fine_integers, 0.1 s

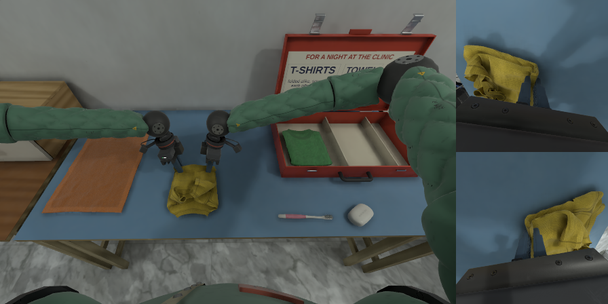R 592 78 36, -20 23 -95, -98 -6 20, 7. L 591 190 36, -20 -24 -95, 98 -4 -20, 7. Base. Head 0 50. Camera 142 3 683, 64 0 -77, 0 -100 0
59240,7760,3611,-22116,21425,4857,719,59118,18994,3584,21946,21496,-4905,734,0,0,0,-8,8710

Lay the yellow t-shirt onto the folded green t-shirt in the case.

58616,7644,5379,-21935,21376,4730,450,58599,18994,5441,21925,21421,-4762,430,4,-2,-1,-10,8708
